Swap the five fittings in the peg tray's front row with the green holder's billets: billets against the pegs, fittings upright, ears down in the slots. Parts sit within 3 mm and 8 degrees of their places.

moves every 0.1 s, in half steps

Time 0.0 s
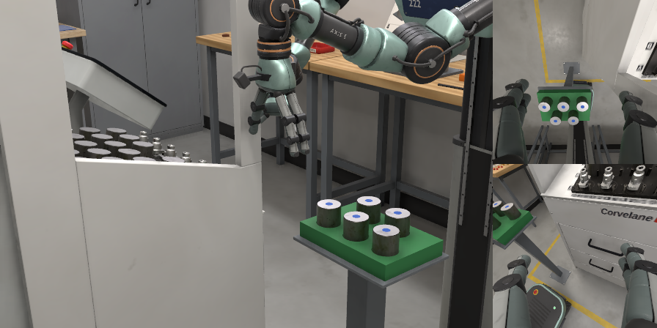C520 R512634656471557423410512543126t500425646i512574647m488574647e568551749 L513596539500600500447500585126t500575645i512426647m488426647e583564566

R503496501 L504498499t500499500i500501500m500501500
L508506491501500502500t500491500i500509500m500509500
R504498501 L512520477502500506500t500488500i500512500m500512500
L524532463500500513500t500489500i500511500m500511500
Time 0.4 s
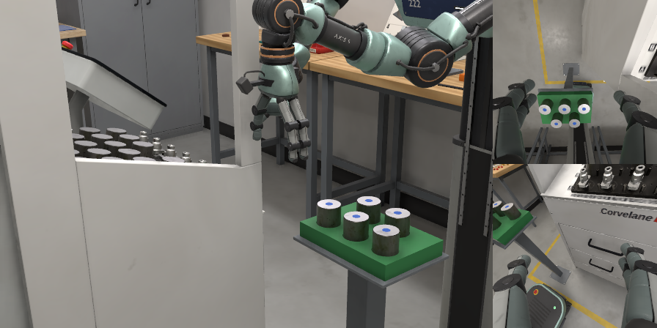C520 R512634656471557423410512543126t500425646i512574647m488574647e568551749 L514599536498600501447498585111t500565646i512436647m488436647e585566564

L541538451500500519500t500492500i500511500m500511500
L553530450496500522500t500494500i500511500m500511500
L557514455492498521500t500494500i500511500m500511500
L557494463488498521500t500494500i500511500m500511500
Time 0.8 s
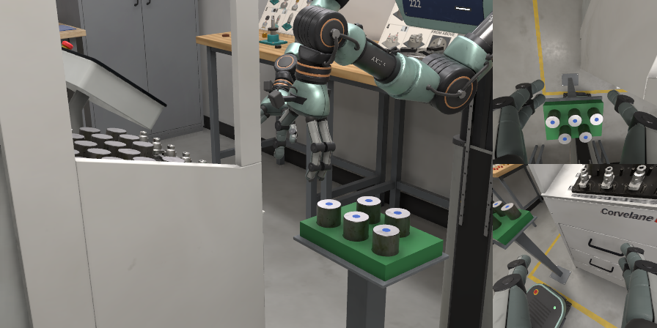C520 R512634656471557423410512543126t500425646i512574647m488574647e568551749 L524604525482598497447493585090t500557646i512449647m488449647e596579563

L559484469486500521500t500493500i500511500m500511500
L561476474486500521500t500492500i500511500m500511500
L564474476486498521500t500492500i500511500m500511500
L567472474484498522500t500491500i500512500m500512500
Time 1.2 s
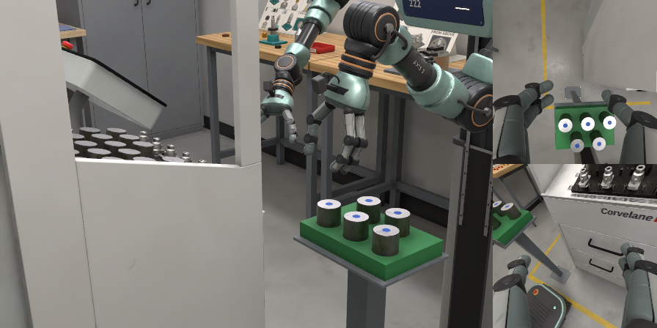C520 R512634656471557423410512543126t500425646i512574647m488574647e568551749 L536599520466593486448494585068t500547646i512463647m488463647e608589563

L571468478480498523500t500491500i500512500m500512500
L574464481478498524500t500491500i500511500m500511500
L577462486478498524500t500489500i500506500m500506500
L568464491479498521500t500488500i500504500m500504500
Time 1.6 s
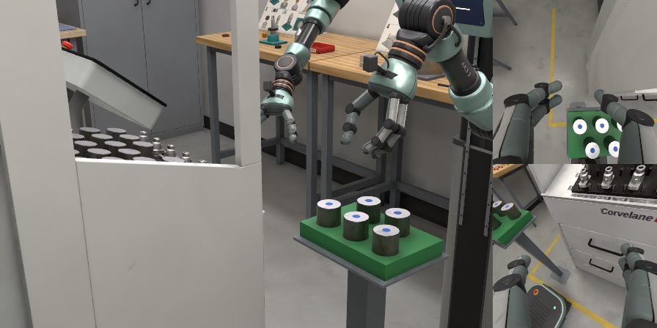C520 R512634656471557423410512543126t500425646i512574647m488574647e568551749 L551591516451583472447498585044t500535646i512474647m488474647e626597563

L551472496484498516500
L532482496490498509500t500492498i500508498m500508498
R500498500 Lt500495500i500501500m500501500
Lt500497500i500499500m500499500
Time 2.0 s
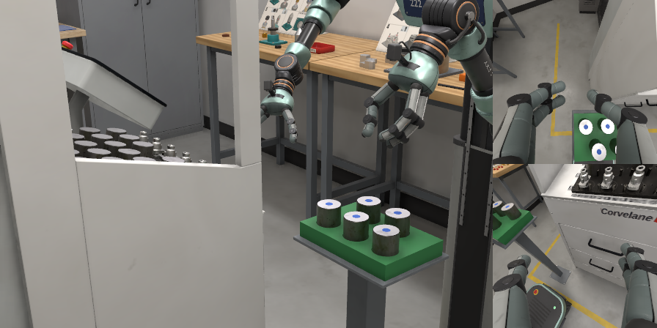C520 R512634656471557423410512543126t500425646i512574647m488574647e568551749 L556588515447578467447500585031t500526645i512478646m488478646e636599562

hold
hold
L504498501
hold
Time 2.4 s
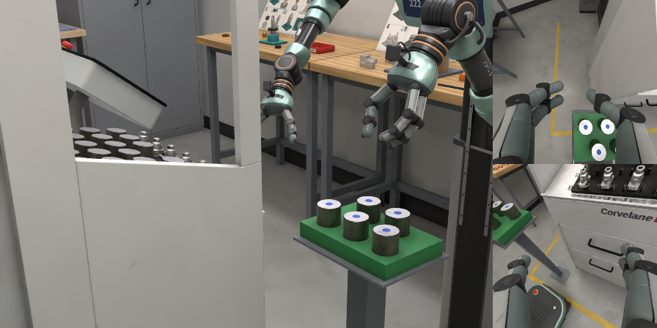C520 R512634656471557423410512543126t500425646i512574647m488574647e568551749 L556588515447578467447500585032t500525646i512476647m488476647e635599562

L509496501
hold
hold
hold
B500499500
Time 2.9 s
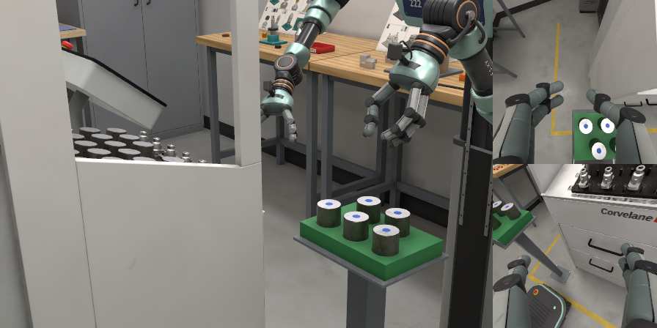C520 R512634656471557423410512543126t500425646i512574647m488574647e568551749 L557588515447578467447500585032t500525646i512476647m488476647e636599561

B500495500
B500488499
B499481498
B499473498
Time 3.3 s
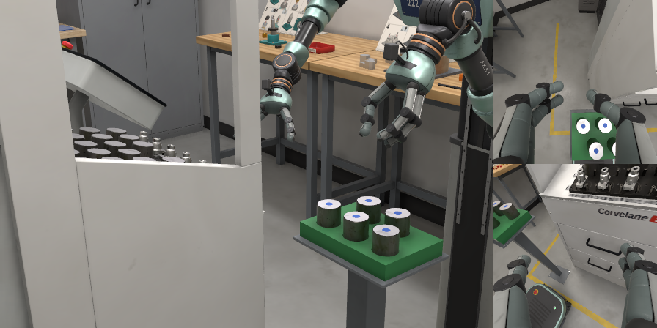C520 R511634659470557424411512543126t500425646i512574647m488574647e566551753 L555588518447578467447499585032t500525646i512476647m488476647e633599565

B499466498
B499460497
B498455497
B498448496
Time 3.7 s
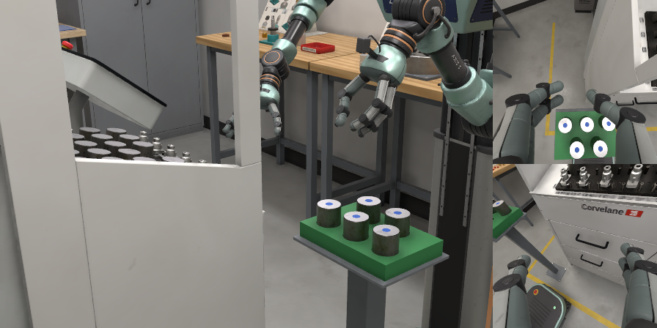C520 R502634675470557424411512544126t500425646i512574647m488574647e559551768 L545588534447578467448500585032t500525646i512476647m488476647e625599579

B498444496
B498439495
B498435495
B498432495
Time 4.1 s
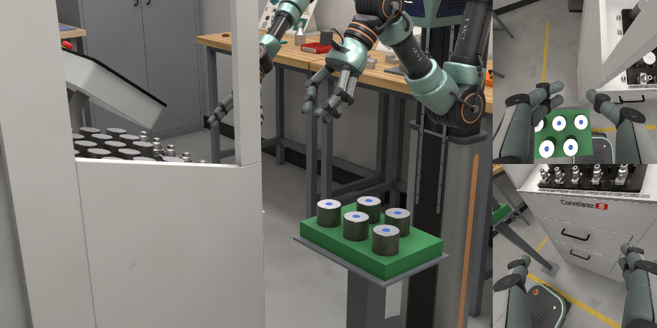C520 R490634698469557424412512545126t500425646i512574647m488574647e548551790 L532588557446578468449500586032t500525646i512476647m488476647e612599601

B498428495
B498426495
B498426495
B498426494
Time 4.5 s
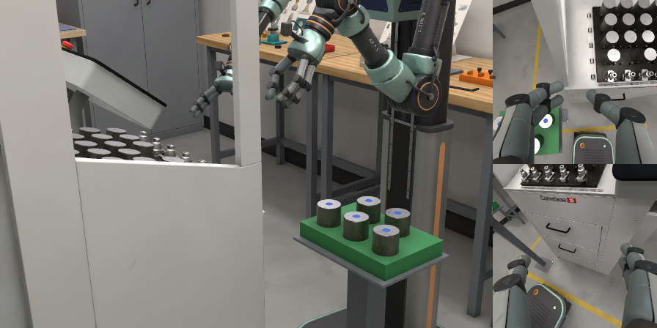C520 R476634728468557424412512546126t500425646i512574647m488574647e535551818 L515588585446578469450500587032t500525646i512476647m488476647e596599628

B498426494
B497425495
B497428495
B497429495
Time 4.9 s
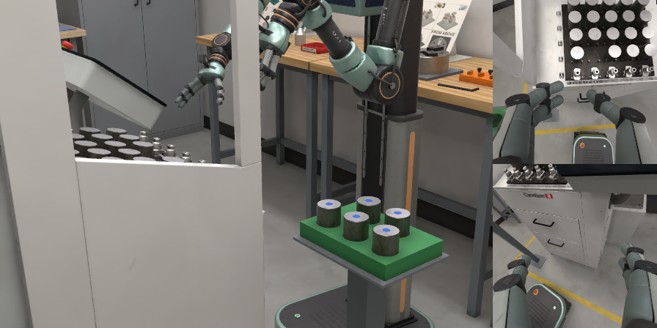C520 R462634757467557425413512548126t500425646i512574647m488574647e523551847 L498588614445578470451500587032t500525646i512476647m488476647e580599656

B498433495
B498437495
B498441495
B499446496
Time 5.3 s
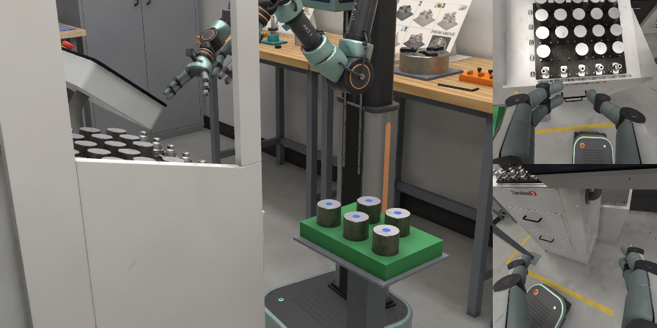C520 R450634783466557425414512549126t500425646i512574647m488574647e512551872 L484587640445578470453500588032t500525646i512476647m488476647e567599680

B499451497
B499458497
B499462497
B499470498
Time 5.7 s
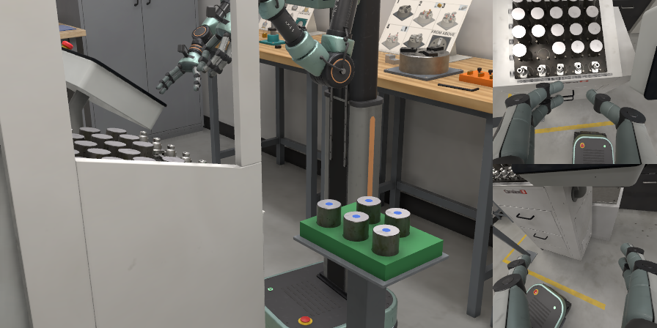C520 R442634801465557426414512550126t500425646i512574647m488574647e505551889 L475587657445578471454500589032t500525646i512476647m488476647e558599696

B499477499
B499484499
B500491499
hold
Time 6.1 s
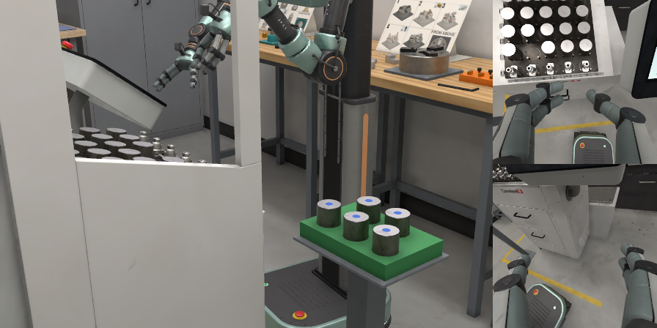C520 R439634808465557426414512550126t500425646i512574647m488574647e502551896 L471587665444578471454500589032t500525646i512476647m488476647e554599703

hold
hold
hold
hold
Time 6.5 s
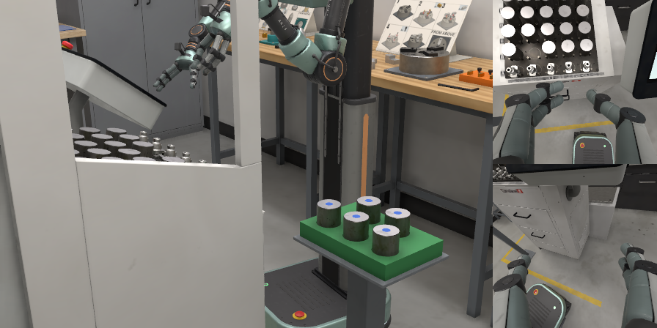C520 R439634808465557426414512550126t500425646i512574647m488574647e502551896 L472588664444578471454500589032t500525646i512476647m488476647e554599703

L490508501501500496500
L475522495504498492500
L458536492505498490500
L444546490505498490500
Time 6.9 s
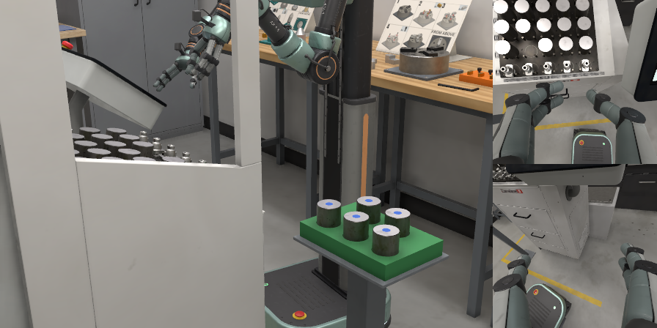C520 R439634808465557426414512550126t500425646i512574647m488574647e502551896 L466592664448581472453500588032t500525646i512476647m488476647e548598706

L434556489503498491500
L429560489503498491500
L427562489503498491500
L429560489503498491500
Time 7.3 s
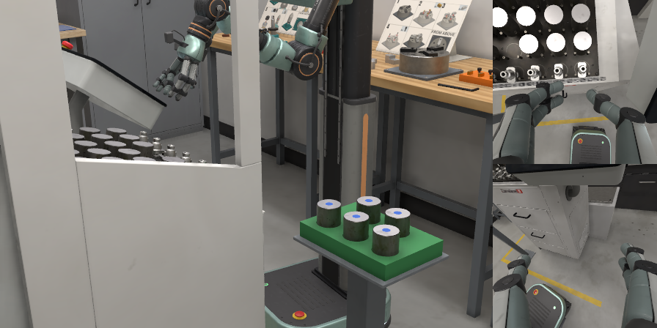C520 R439634808465557426414512550126t500425646i512574647m488574647e502551896 L451605661456586474452501588032t500525646i512476647m488476647e538595709

L434556489505498490500
L438552490503498491500
L453540492503498495500
L469526495503498497500
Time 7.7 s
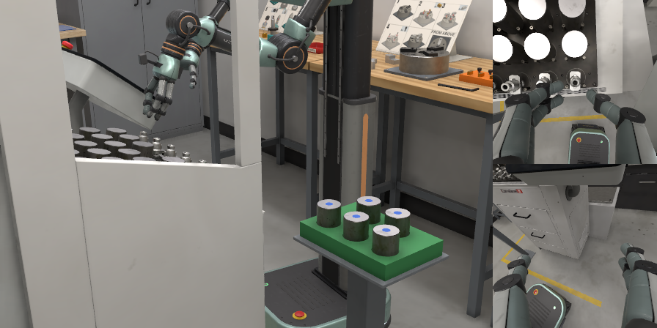C520 R438634808465557426414512550126t500425646i512574647m488574647e502551896 L438616660462589476451502587032t500525646i512476647m488476647e528589707

L486512496
L497502499500500500500
L504498499
hold
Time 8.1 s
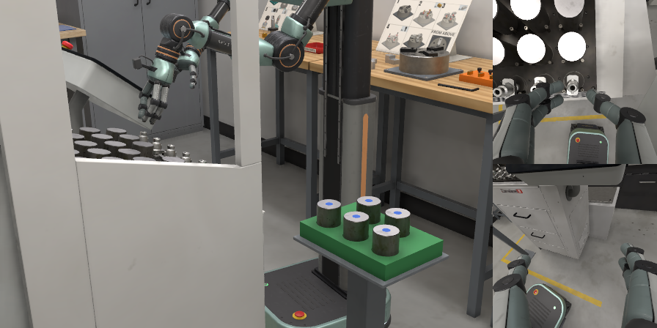C520 R439634808465557426414512550126t500425646i512574647m488574647e502551896 L436618660463590477450502587032t500525646i512476647m488476647e526588706

hold
hold
L501498497
L501498496
hold
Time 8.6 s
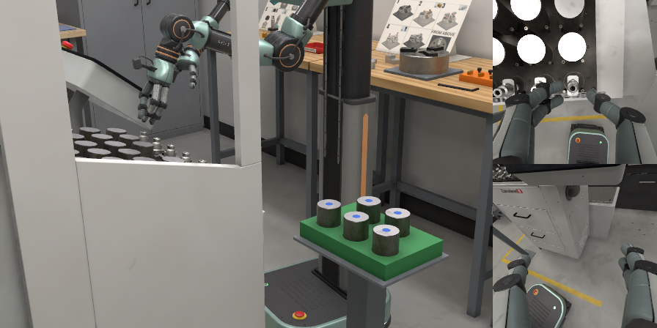C520 R439634808465557426414512550126t500425646i512574647m488574647e502551896 L436618659463590477451502587032t500525646i512476647m488476647e526588706

hold
hold
L499516498
L496534495
L495548491
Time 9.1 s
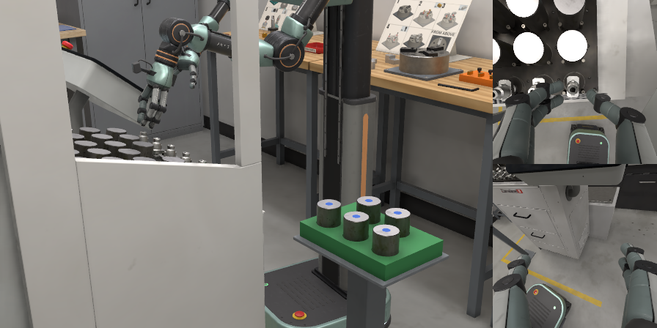C520 R439634808465557426414512550126t500425646i512574647m488574647e502551896 L435622659463590477451502587032t500525646i512476647m488476647e526588705

L493550490t500495500i500504500m500504500
L496540493t500488500i500512500m500512500
L499522496t500497499i500502499m500502499
L502508499t500487495i500510497m500510497
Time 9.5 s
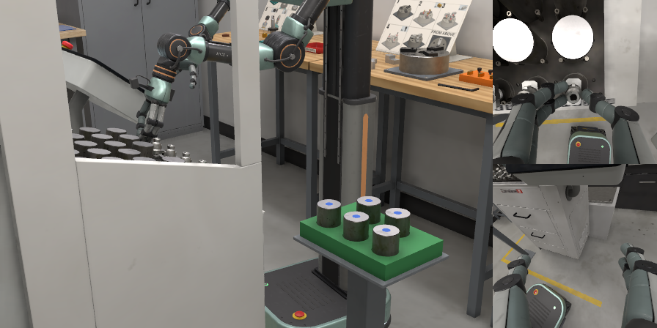C520 R439634808465557426414512550126t500425646i512574647m488574647e502551896 L433630657463590477450502587019t500518646i512482647m488482647e527588704

Lt500478489i500516493m500517493
Lt500471484i500523490m500524490
Lt500476487i500520492m500521491
Lt500482492i500515495m500517494
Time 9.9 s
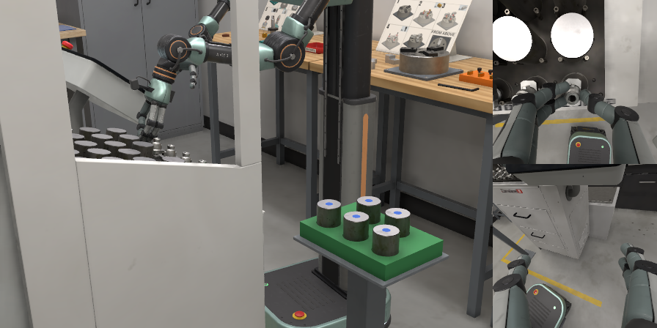C520 R439634808465557426414512550126t500425646i512574647m488574647e502551896 L433631657463590477450502587014t500515644i512485645m488483646e527588704

Li500514495
hold
L502494499
L504484501
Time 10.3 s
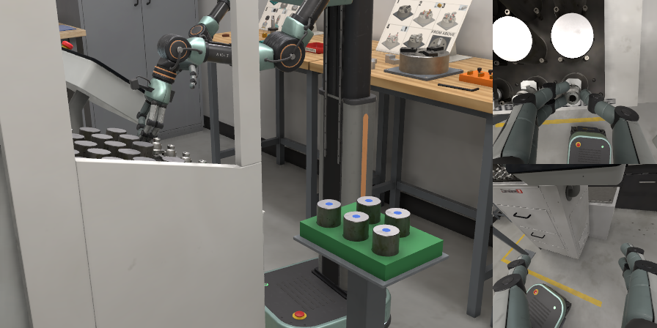C520 R439634808465557426414512550126t500425646i512574647m488574647e502551896 L433630657463590477450502587015t500515644i512485646m488483646e527588704

L508470504
L513448507
L515432508t500480491i500515494m500518493
L515434508t500478489i500518493m500520492
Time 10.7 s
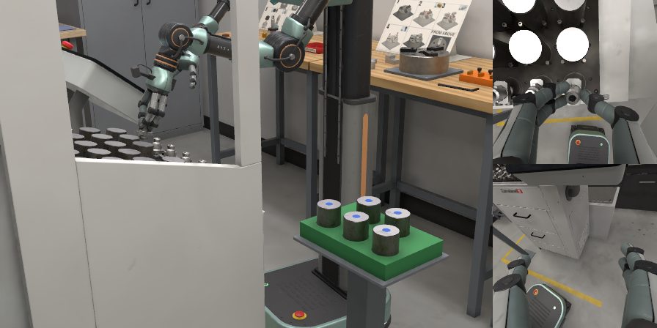C520 R439634808465557426414512550126t500425646i512574647m488574647e502551896 L435621659463590477451502587014t500515644i512485646m488483646e526588705

L513452507t500475487i500520491m500522490
L507474502t500474486i500521491m500523490
hold
hold
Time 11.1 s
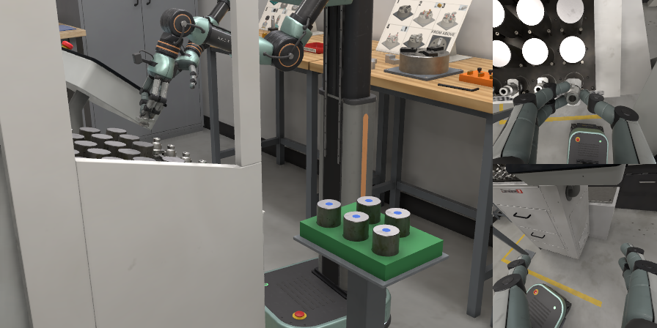C520 R439634808465557426414512550126t500425646i512574647m488574647e502551896 L436615660463590477451502587014t500515644i512485646m488483646e526588706

L504498499
L505496496
L511494482499500498500
L516492464
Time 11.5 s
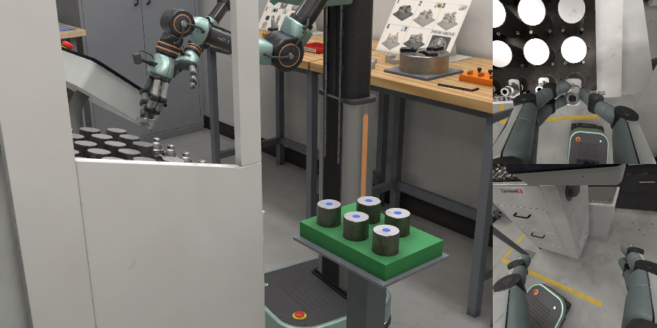C520 R439634808465557426414512550126t500425646i512574647m488574647e502551896 L437615658463590476450503587014t500515644i512485646m488483646e526588705

L523490440501502497500
L531488419501502497500
L535484405499502498500
L539484397499502498500
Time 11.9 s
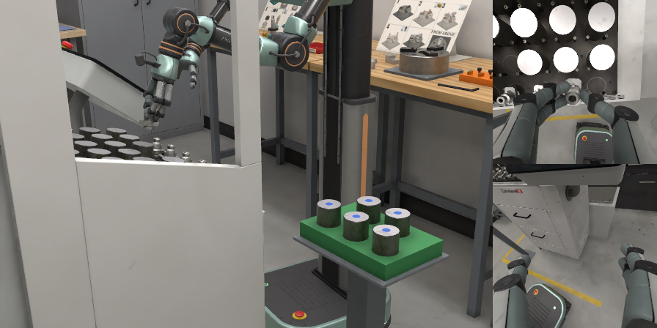C520 R439634808465557426414512550126t500425646i512574647m488574647e502551896 L442613643465591477452503587014t500515644i512485646m488483646e529586691

L540482395499500498500
L538482396499500498500
L537482398499502496500
L536488403
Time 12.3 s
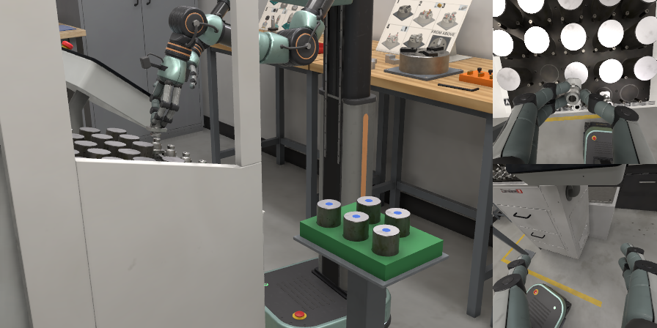C520 R439634808465557426414512550126t500425646i512574647m488574647e502551896 L449610621467592477453505588014t500515644i512485646m488483646e533579675

L525510419
L513536441
L500554468499500498500
L495560485497500499500i500520490m500524489
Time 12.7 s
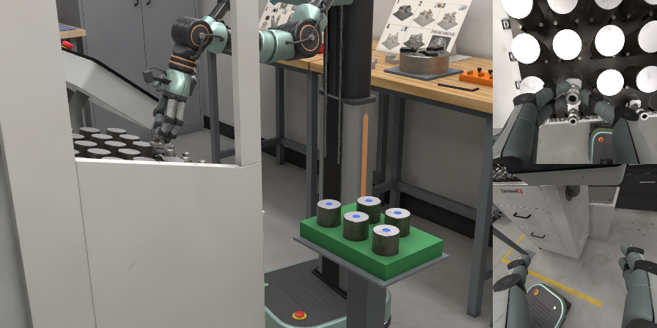C520 R439634808465557426414512550126t500425646i512574647m488574647e502551896 L452616607468592478453505588014t500515644i512485646m488483646e533574669

L492548494
L495536497
L497526499
L500520500
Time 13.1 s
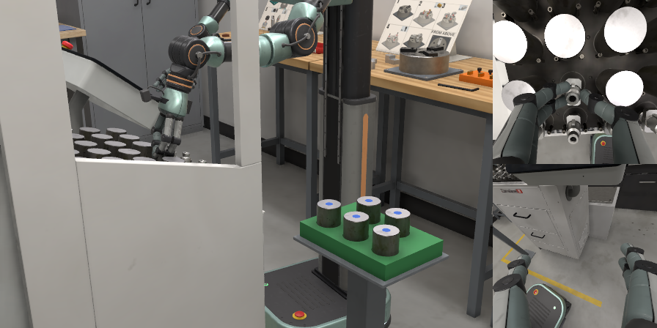C520 R439634808465557426414512550126t500425646i512574647m488574647e502551896 L450626606468592477453506588014t500515644i512486645m488483646e531573670

L500510500
hold
hold
hold
Lt500481491i500515494m500518493
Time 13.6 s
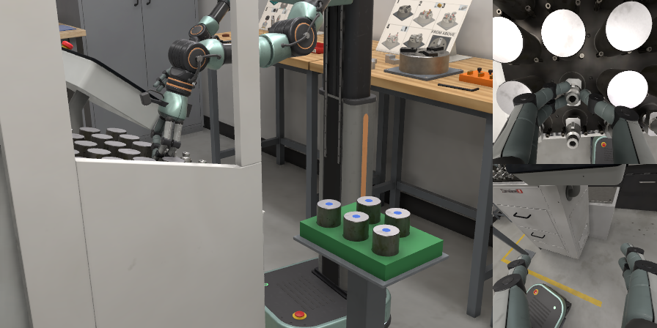C520 R439634808465557426414512550126t500425646i512574647m488574647e502551896 L450627606468592476453506588014t500515644i512486645m488483646e530573670

L503498501t500493497i500505498m500507498
Lt500501500i500499500m500499500
Lt500502500i500498500m500498500
Lt500503500i500497500m500497500
L504496499t500503500i500497500m500497500
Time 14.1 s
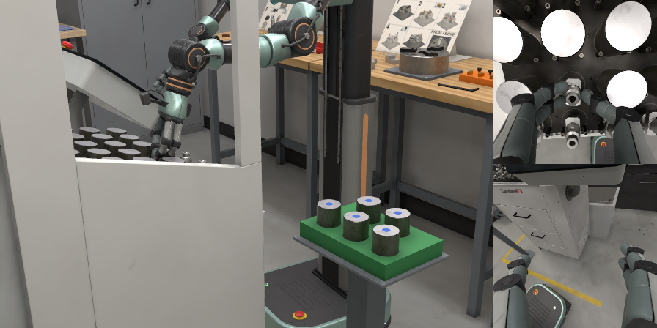C520 R439634808465557426414512550126t500425646i512574647m488574647e502551896 L450627606468592476453506588020t500518644i512482646m488480646e531573670

L507480502t500503500m500497500
L514460504i500497500m500498500
L532442502500496500500t500503501i500497500
L554436498503492501500t500506501i500494500m500496500
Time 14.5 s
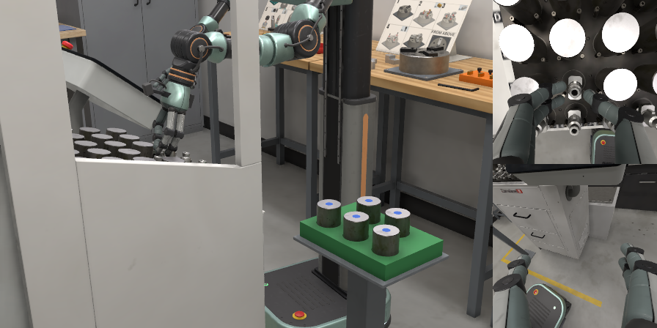C520 R438634808465557426414512550126t500425646i512574647m488574647e502551896 L452620606468592476452506587026t500521644i512479646m488478646e534575669

L580456487503488501500t500514501i500487501m500488500
L602482476503486501500t500515500i500486500m500486500
L612498471503486501500t500511500i500489500
L614502470503486501500i500494500m500495500
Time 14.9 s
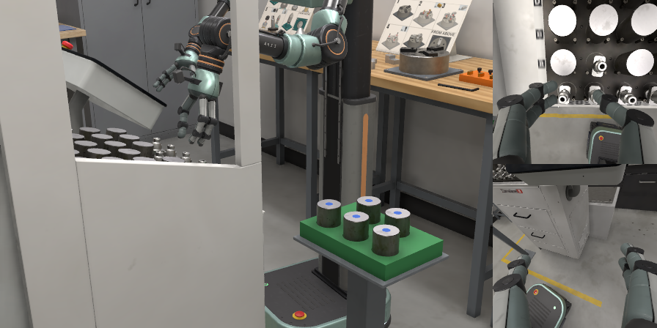C520 R439634808465557426414512550126t500425646i512574647m488574647e502551896 L471614602469592474444505583054t500536645i512466646m488465646e552579663

L614504470501486502500
L611504471501486502500
L612506469503486501500
L611508465503486501500
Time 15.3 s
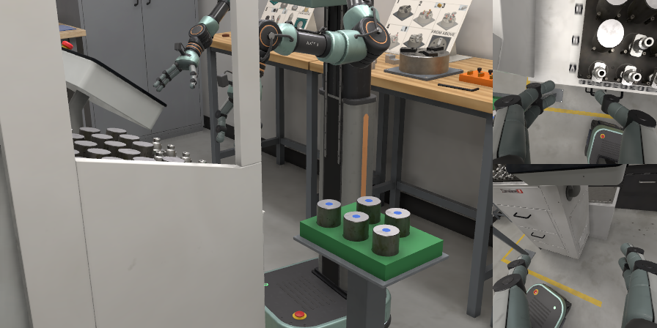C520 R439634808465557426414512550126t500425646i512574647m488574647e502551896 L494615595471591472436503576057t500538645i512463646m488464646e577574656

L609512459503486501500
L604514457501486502500
L603520453501486502500
L599524450501486502500
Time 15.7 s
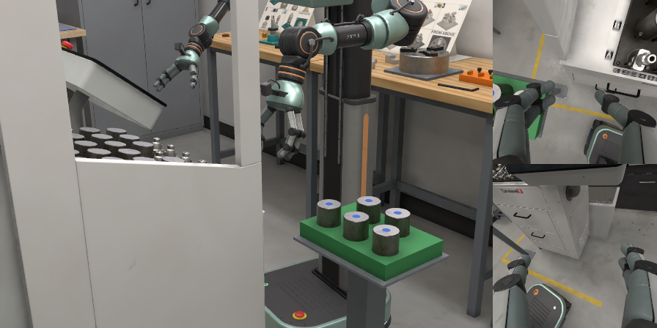C520 R439634808465557426414512550126t500425646i512574647m488574647e502551896 L516619586473591469428502569057t500538645i512463646m488464646e596559651

L596528445503486501500
L591532442503486501500
L584538446500486500500
L573540452500486500500
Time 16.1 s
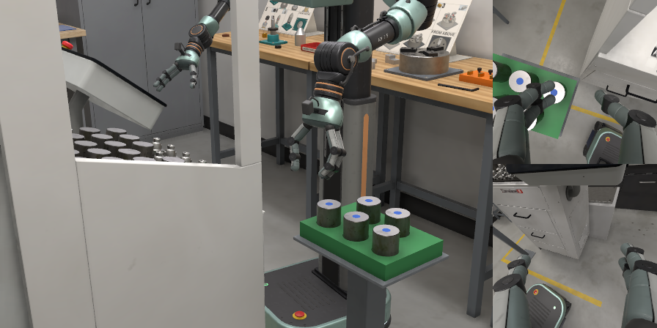C520 R439634808465557426414512550126t500425646i512574647m488574647e502551896 L535626574475592468421501562057t500538645i512463646m488464646e601552649

L550538467500488500500
L530534482500492500500
L513520496500496500500
hold
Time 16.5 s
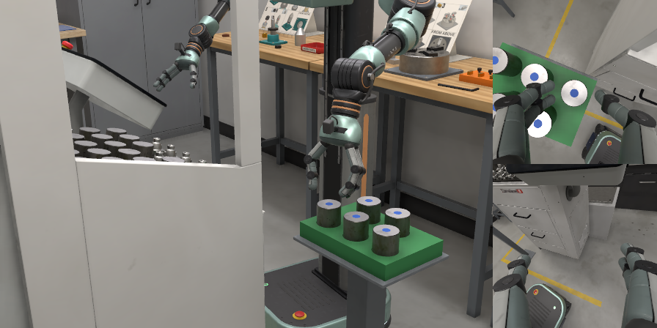C520 R439634808465557426414512550126t500425646i512574647m488574647e502551896 L542633569477592467418500557057t500538645i512463646m488464646e599557651

L501498502
hold
hold
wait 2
L501496502
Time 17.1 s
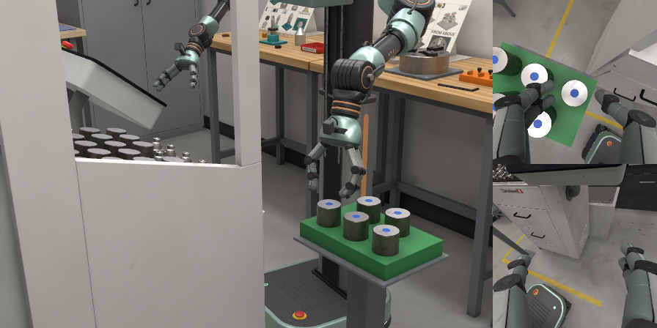C520 R439634808465557426414512550126t500425646i512574647m488574647e502551896 L542633569477592467418500557057t500538645i512463646m488464646e599557651

L501494504
hold
hold
hold
L501514504
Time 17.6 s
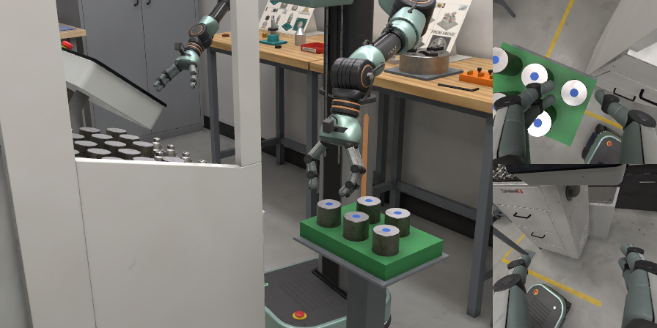C520 R439634808465557426414512550126t500425646i512574647m488574647e502551896 L542633569477592467418500557057t500538645i512463646m488464646e599557651

L501530504
L501542504
L503546501498500501500t500496500i500504500m500504500
L501538502t500488500i500512500m500511500
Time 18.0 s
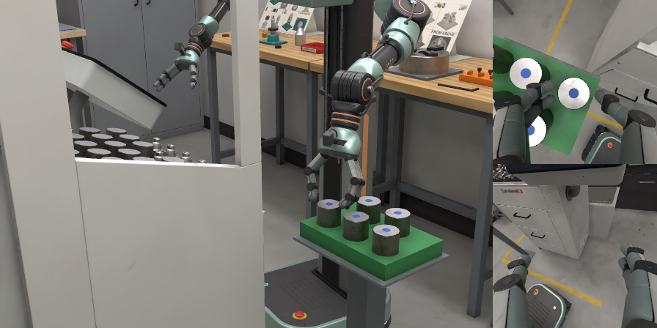C520 R439634808465557426414512550126t500425646i512574647m488574647e502551896 L542641569477592467418500557056t500537645i512464646m488464647e596563653

L501522502t500492499i500506499m500506499
L501506502t500498500i500502500m500502500
Lt500491498i500507499m500508499
Lt500479494i500517496m500517496
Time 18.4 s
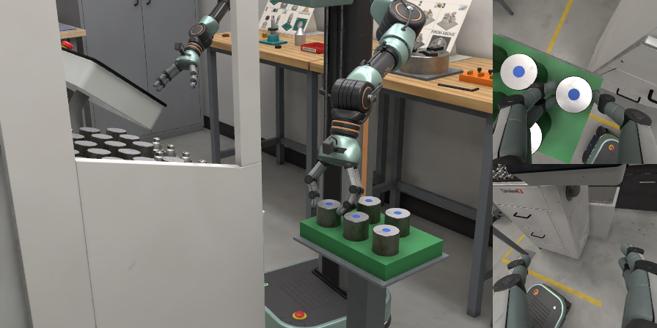C520 R439634808465557426414512550126t500425646i512574647m488574647e502551896 L542644569477591466418500557045t500531645i512468646m488469646e594565654

Lt500468487i500526492m500526492
Li500526492
Li500526492m500526492
hold
L503496501
L503486501
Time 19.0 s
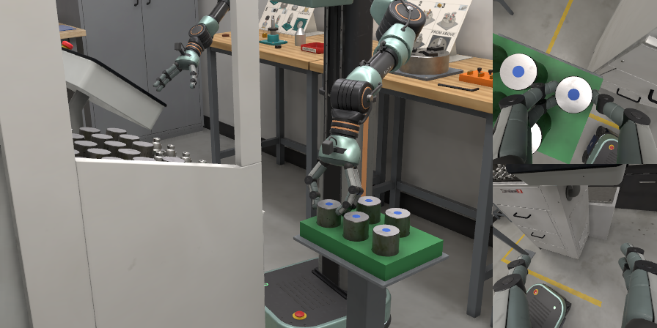C520 R439634808465557426414512550126t500425646i512574647m488574647e502551896 L542644569477591467418500557042t500529645i512470646m488470646e594565654

L503472501
L500448500
L500430500
L501428504
